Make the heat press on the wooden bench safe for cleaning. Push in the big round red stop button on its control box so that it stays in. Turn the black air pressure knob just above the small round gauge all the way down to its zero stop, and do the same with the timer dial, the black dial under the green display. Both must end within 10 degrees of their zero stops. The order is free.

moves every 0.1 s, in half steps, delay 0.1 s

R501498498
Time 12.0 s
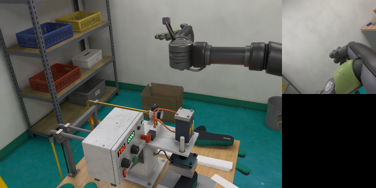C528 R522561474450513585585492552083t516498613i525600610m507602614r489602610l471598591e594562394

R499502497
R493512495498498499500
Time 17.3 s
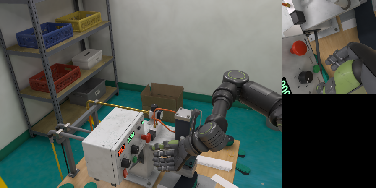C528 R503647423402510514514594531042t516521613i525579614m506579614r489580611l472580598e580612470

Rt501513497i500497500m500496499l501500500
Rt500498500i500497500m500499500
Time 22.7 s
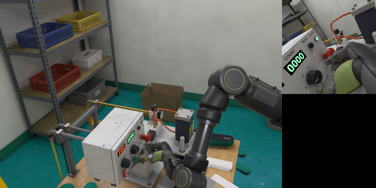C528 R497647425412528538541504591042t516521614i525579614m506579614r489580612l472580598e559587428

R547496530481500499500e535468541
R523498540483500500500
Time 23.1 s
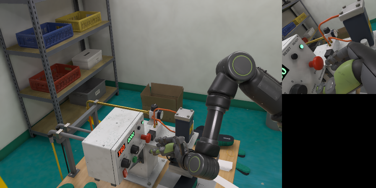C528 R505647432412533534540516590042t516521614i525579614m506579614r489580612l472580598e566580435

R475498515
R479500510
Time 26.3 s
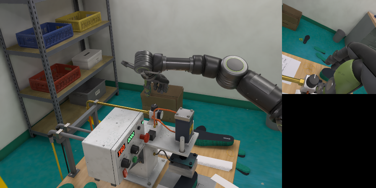C528 R505632500484598513568501574043t516520614i525579614m506580614r489580612l472581598e572594459

R505570513
R503556502
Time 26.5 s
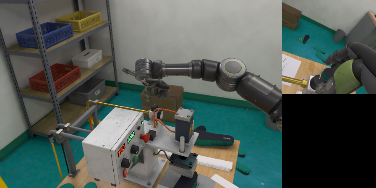C528 R506640502485598514568500574043t516520614i525579614m506580614r489580612l472581598e572597460

R503544499
R501530498
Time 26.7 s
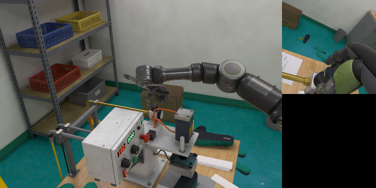C528 R506645503485598514568500574043t516520614i525579614m506580614r489580612l472581598e573599462

R501520498t500504500i500498500m500497500r500497500l500497501
R501512498t500509500i500493500m500492500r500492500l500492501
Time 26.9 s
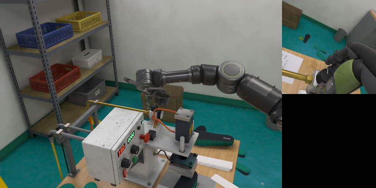C528 R506648503485598514568500574043t516520614i525579614m506580614r489580612l472581598e573600462

R504508498t500513500i500489500m500488500r500488500l500489502
Rt500510500m500490500r500494500
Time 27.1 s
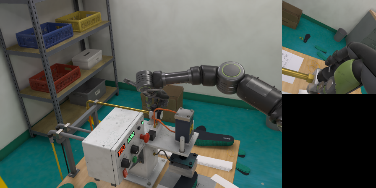C528 R506650503485598514568500574034t516525614i525576614m506576614r489575612l472576599e573601462

Rt500505500i500497500m501500500r500494500l500499500
Ri499501500m500498499r500496500l501497500
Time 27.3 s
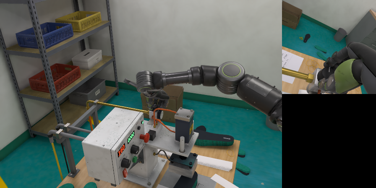C528 R506650503485598514568500574025t516530614i525570614m506572615r489570612l472570599e573601462

R499500497t502518494i499494499m500494498l501497500
Rt504530486i498486497m500489497
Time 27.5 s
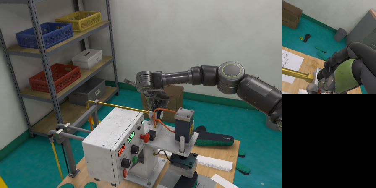C528 R506650503485598514568500574026t516530614i525571614m506573615r489567612l472570599e573601462

Rt505534483i499483497m500488497l500498500
Rm500487496
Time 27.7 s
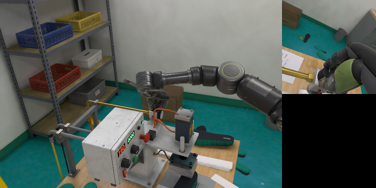C528 R506650503485598514568500574022t516532613i525569614m506572614r489566612l473568599e573601462

Rt506538478i498481495m499486495
R503498499500492500500t507539476i498480494m499485495
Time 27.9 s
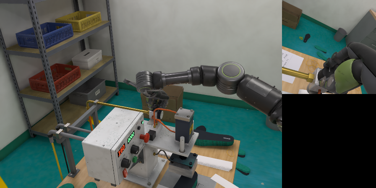C528 R506650503485598514568500574022t516533613i526569614m507572614r489566612l472567599e573601462

R503498499500482500500i498479494
R506498502500468500500t507538477
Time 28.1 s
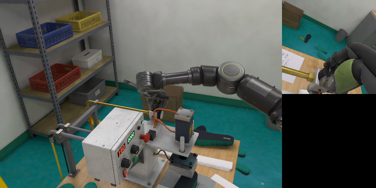C528 R505650503485598514565500576021t516534613i525570614m505573614r489566612l472567599e573601463

R508498503499456502500e553550550
R504500498499446502500e551606549
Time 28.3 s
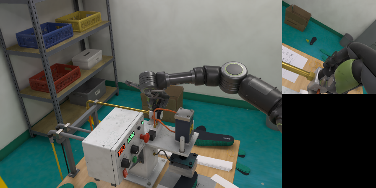C528 R506650503483598512555499583021t516534613i526569614m505573614r489566612l472567599e576602466

R502500497500446500500
R504500498499448502500e533622515
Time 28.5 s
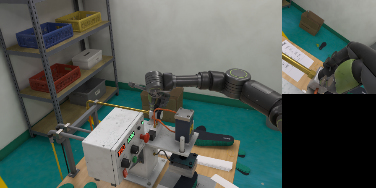C528 R506650502481598508538500592021t516534612i527569614m505573614r489566612l472567599e582611471

R504500501499448502500e538584509
R504500501502440501500e545560509
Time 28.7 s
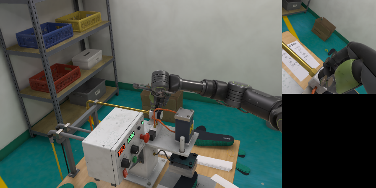C528 R506650502480598504521501598021t515534612i527569614m505573614r489566612l472567599e585624473

R503500502502436501500e549542509
R503498502500434500500e548532508
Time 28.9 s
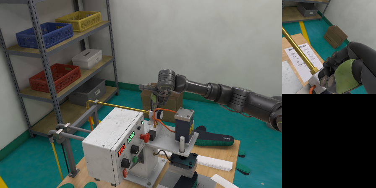C528 R506650502479598500500500600021t515534612i527569614m505573614r489566612l472567599e590630474

R503498502500434500500
R503498502500434500500
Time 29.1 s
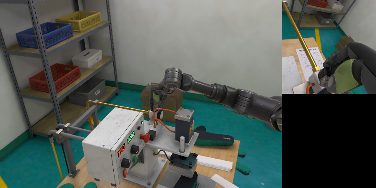C528 R506650502480598495477500597021t515534612i527569614m505573614r489566612l472567599e595634475

R502498504499432502500
R502498504499434502500
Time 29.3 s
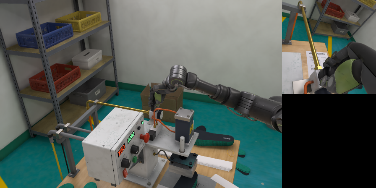C528 R506650502482598491455500590021t515534612i527569614m505573614r489566612l472567599e598637475

R501498503500438500500
R501498503500446500500
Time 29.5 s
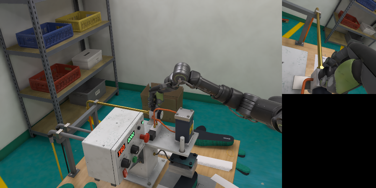C528 R507650502484598487436500577021t515534612i527569614m505573614r489566612l472567599e600639474

R501498503500458500500
R501498503499470502500t507533483i497482496m500486496
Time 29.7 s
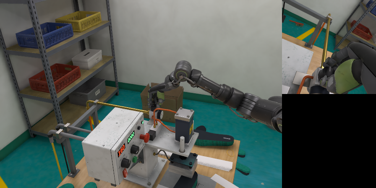C528 R507650502487598484423500564021t515534612i527569614m505573614r489566612l472567599e601640474

R499498502500482500500t503515495i498492499m500494499e501490503
R499498502498492499500t499500500i500501500m500501500
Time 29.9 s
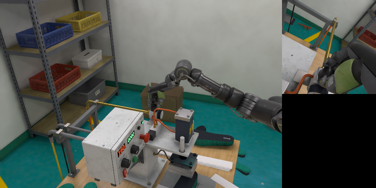C528 R507650502488598483418499557021t516534613i527569614m505573614r489566612l472567599e601640474

Rt499499500r500501500l500501500
Rt499500499i501502500m500503500r500503500l500502500
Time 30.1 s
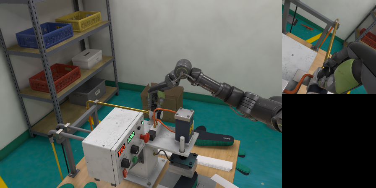C528 R507650503489598483417500555024t516531613i526570614m505573615r489566612l472567599e601638475

R501498498500514500500t499500499i500503500m500503500r500504500l500503500
R501498498500530500500t499497499i500506500m500505500r500506500l500505500
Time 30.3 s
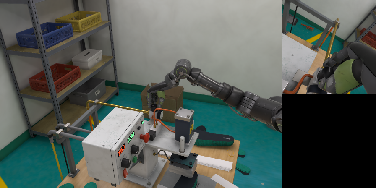C528 R507650503489598483417500556026t516530613i527570614m505574614r489568612l472568599e601638475

R502500497500550500500t499489500i500513500m500508500r500513500l500509499
R501500496500566500500t500488500i499515500m501505500r500511500l500509499
